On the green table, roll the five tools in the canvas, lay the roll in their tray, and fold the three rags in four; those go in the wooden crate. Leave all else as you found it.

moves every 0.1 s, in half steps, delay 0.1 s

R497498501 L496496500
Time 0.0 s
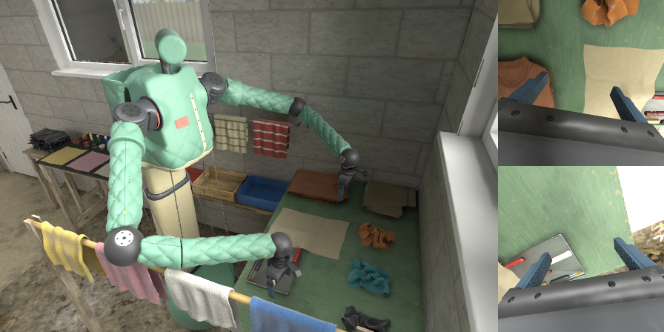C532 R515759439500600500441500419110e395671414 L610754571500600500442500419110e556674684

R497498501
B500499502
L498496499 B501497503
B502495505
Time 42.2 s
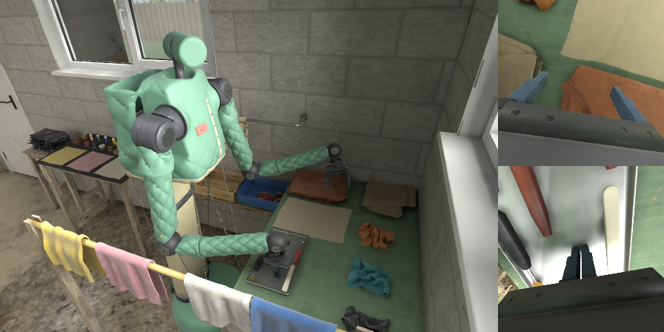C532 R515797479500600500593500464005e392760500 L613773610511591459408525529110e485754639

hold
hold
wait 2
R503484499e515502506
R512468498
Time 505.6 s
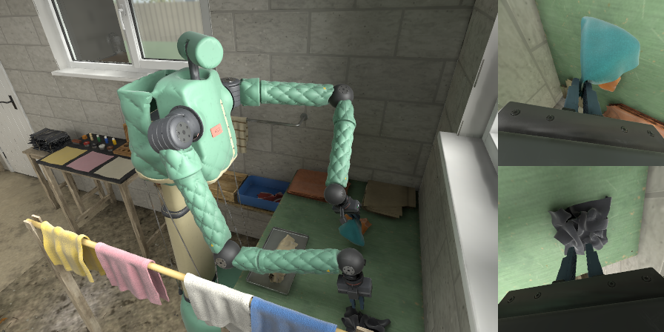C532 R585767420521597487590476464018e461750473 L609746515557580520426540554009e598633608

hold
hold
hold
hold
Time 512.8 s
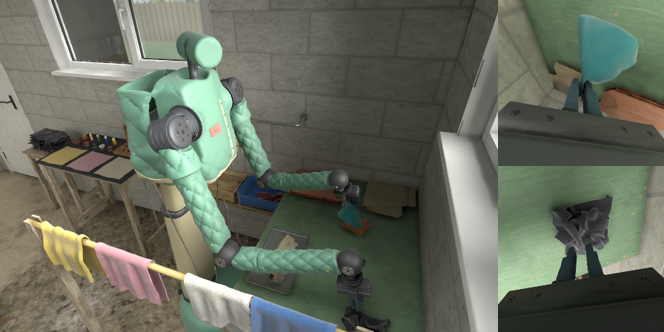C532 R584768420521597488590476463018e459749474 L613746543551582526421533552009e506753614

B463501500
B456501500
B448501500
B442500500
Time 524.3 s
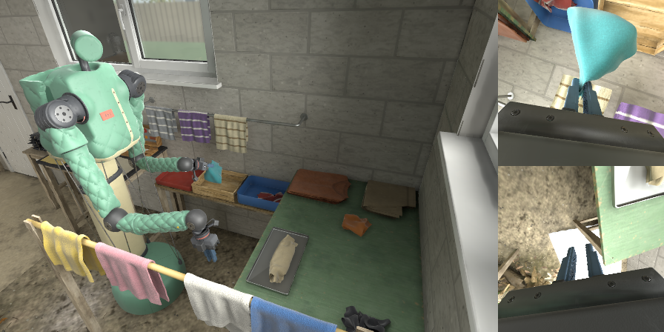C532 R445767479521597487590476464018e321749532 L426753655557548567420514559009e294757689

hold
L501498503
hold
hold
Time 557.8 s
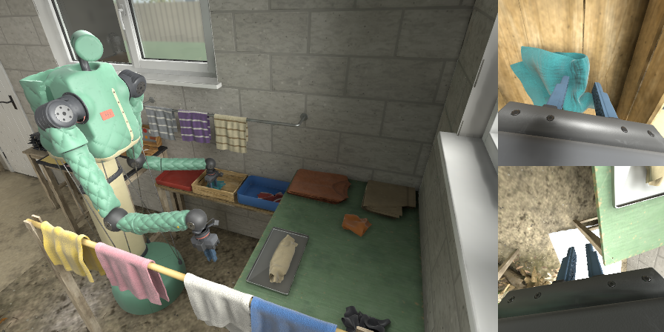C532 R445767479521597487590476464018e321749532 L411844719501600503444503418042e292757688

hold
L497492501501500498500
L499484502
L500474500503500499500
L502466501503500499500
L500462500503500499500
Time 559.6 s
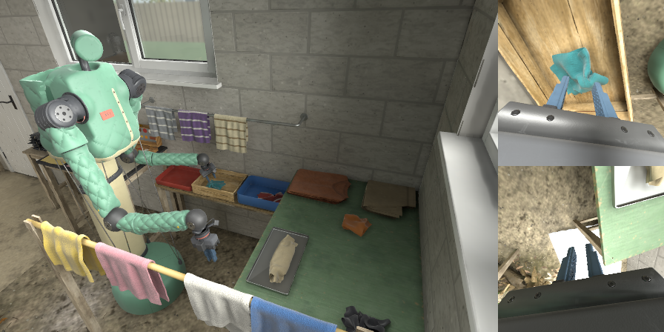C532 R445767479521597487590476464018e321749532 L410821716515595528418528450042e277751698

L496474485518528495500
L494478489519528497500
L492478492520526500500
L490478493523526503500
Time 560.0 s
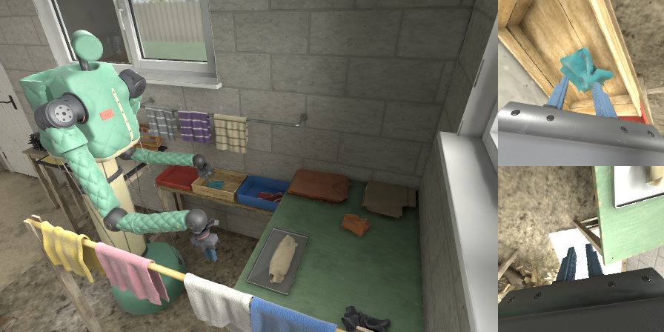C532 R445767479521597487590476464018e321749532 L409815712525589537410536473042e271747706

L487480494523526503500
L485480496523526503500
L482480497523526503500
L481480498523526503500
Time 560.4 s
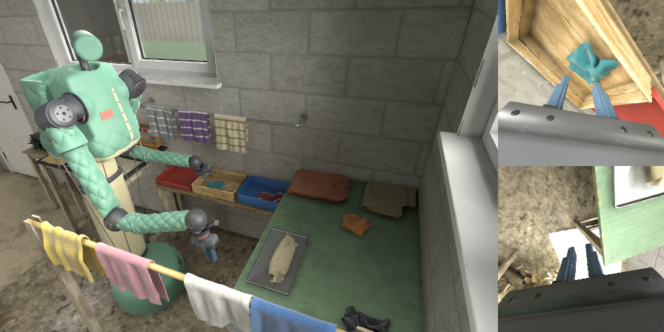C532 R445767479521597487590476464018e321749532 L407812711530584545407536494042e269744712

L478482499523528503500
L477484499522526505500
L474484500523526503500
L481488498516520503500
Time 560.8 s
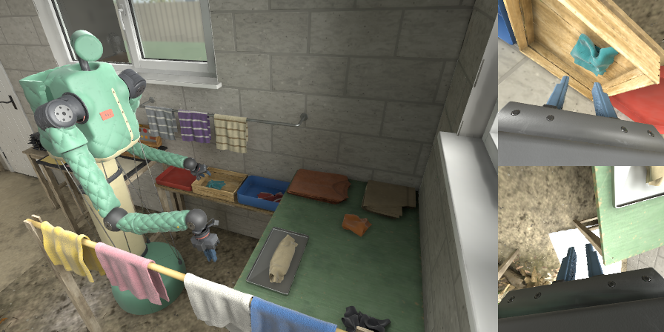C532 R445767479521597487590476464018e321749532 L403808711537577552407533518042e265740720

L489494500510512502500
hold
hold
hold
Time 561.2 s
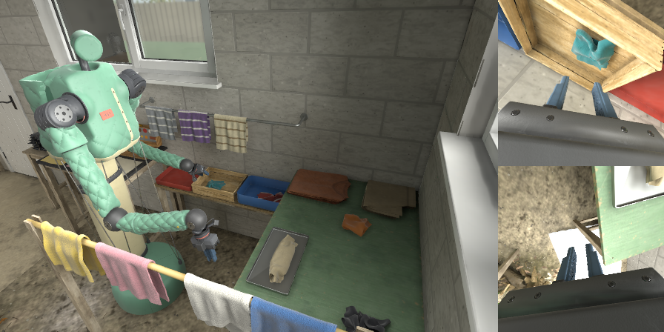C532 R445767479521597487590476464018e321749532 L401807711541573554409529529042e264737725

L501508507489490500500
L505518513480480502500e513518471
L508522517475476502500
L511522516475474502500
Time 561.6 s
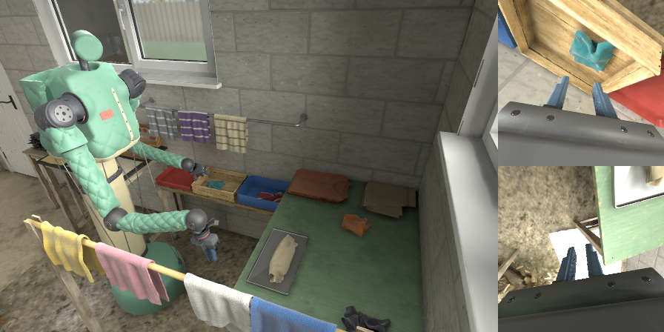C532 R445767479521597487590476464018e321749532 L402810713536578551407531518042e265739720

L508524517475476502500
L509524515475476502500
L507524518477476503500
L507524518477476503500
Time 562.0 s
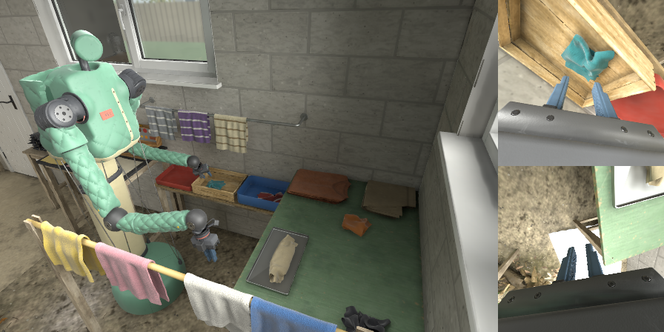C532 R445767479521597487590476464018e321749532 L404816716526587542405530496042e269743716

L506522516475476502500
L505524518475476502500
L507524520479476504500
L507526525481476505500
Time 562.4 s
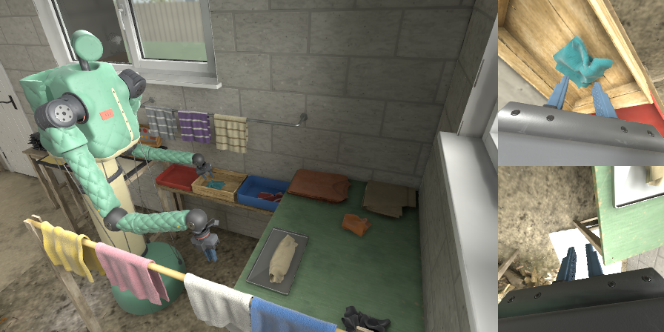C532 R445767479521597487590476464018e321749532 L406821720518594530407526474042e273746713

L506526527482478507500
L508528527482478507500
L510526528482478505500e539518486
L510528528482478505500e539518484
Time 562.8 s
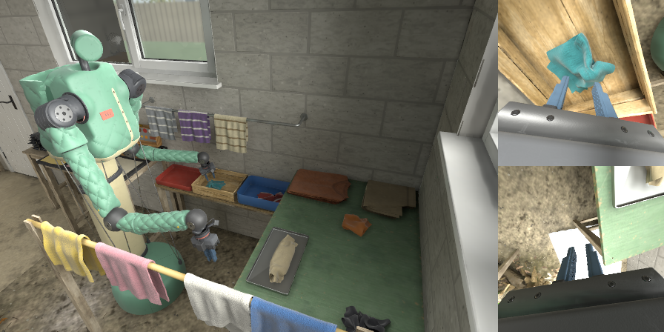C532 R445767479521597487590476464018e321749532 L408827725509598519411516457042e280749710

L507526525482478505500
L506526522482478507500
L503524514482478507500
L501522507482478505500
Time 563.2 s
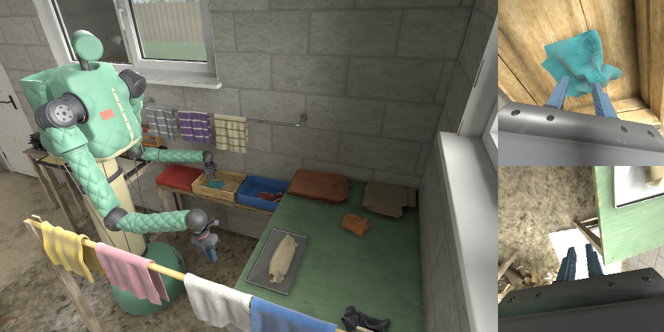C532 R445767479521597487590476464018e321749532 L409833730503600508418507443042e285751709

L497522501490486502500
L498520499
L498518499500500500500
L498518499
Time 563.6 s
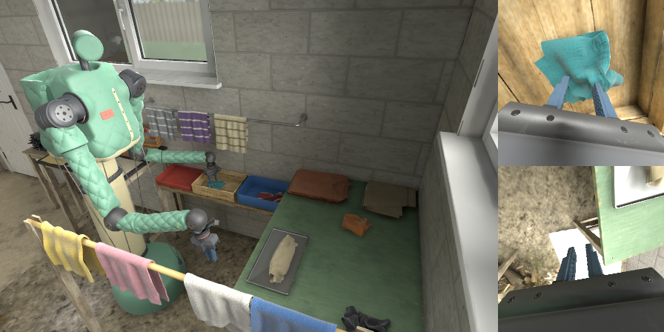C532 R445767479521597487590476464018e321749532 L410838731500600500424500435042e289753707

L500518500
L499518502
L497516501
L496514498e510506491
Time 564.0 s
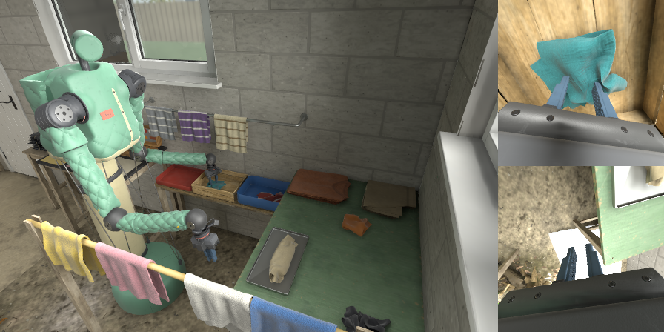C532 R445767479521597487590476464018e321749532 L410842731500600500424500435042e291753707

L498508499
L499502497
hold
L498498499
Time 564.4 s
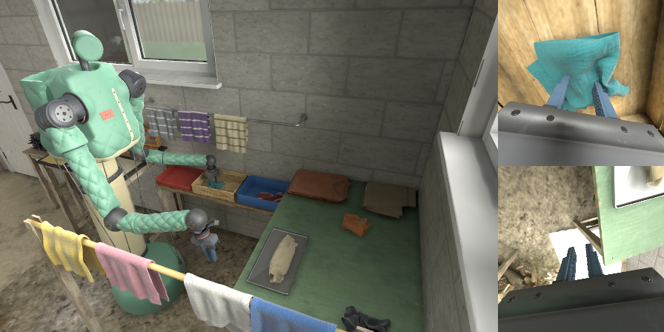C532 R445767479521597487590476464018e321749532 L410845731500600500424500435042e291754706

L498498499500500500534
L501498503
L508498508
L511496509
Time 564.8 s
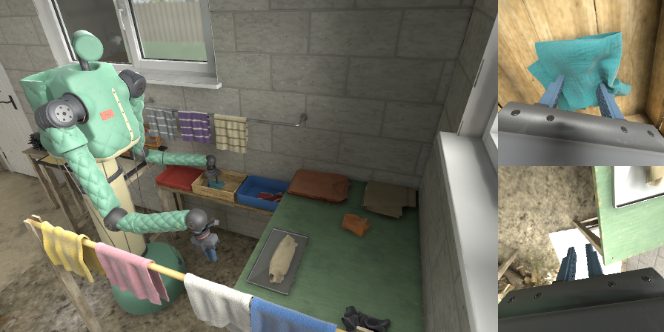C532 R445767479521597487590476464018e321749532 L410845731500600500424500435067e292754706

L511496509
L506498507
hold
hold
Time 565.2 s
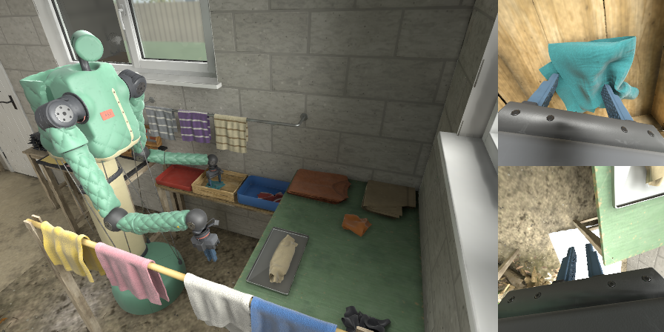C532 R445767479521597487590476464018e321749532 L412845733500600500424500435076e294754708

L498496499
hold
L500494500
L500482500
L499470502
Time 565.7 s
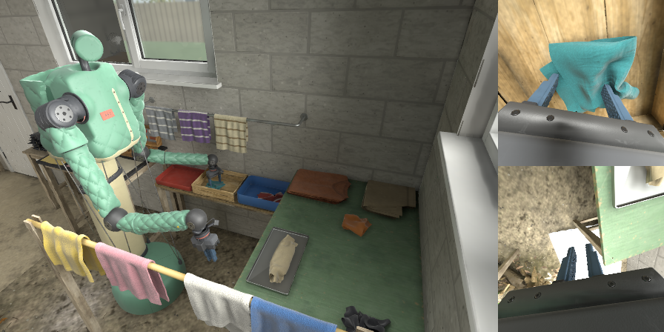C532 R445767479521597487590476464018e321749532 L412844733500600500424500435076e294754708

L499464502
L500464500
L498466499
L498466499501502498500
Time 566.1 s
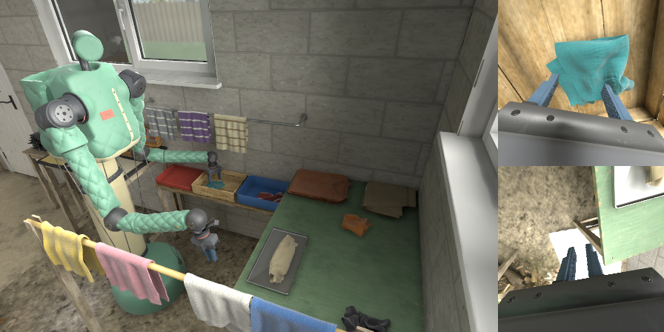C532 R445767479521597487590476464018e321749532 L413838733500600500424500435076e293753709

L499468497508510497500e490496502
L498468495516518494500
L494470489520522493500
L493470482520524493500
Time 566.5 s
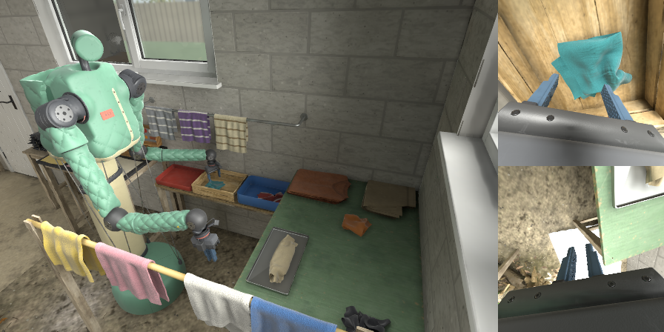C532 R445767479521597487590476464018e321749532 L412831732504600509418508444076e288751711

L492470477520524493500
L491472475518524493500
L488474471518522493500
L489472469518522493500
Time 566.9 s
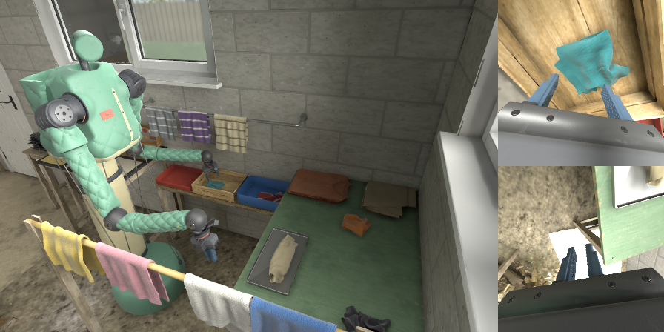C532 R445767479521597487590476464018e321749532 L411826728510597520411518458076e282749713

L488472467520522493500
L488472467521524492500e473490502
L489472469519524491500
L490470472520524493500
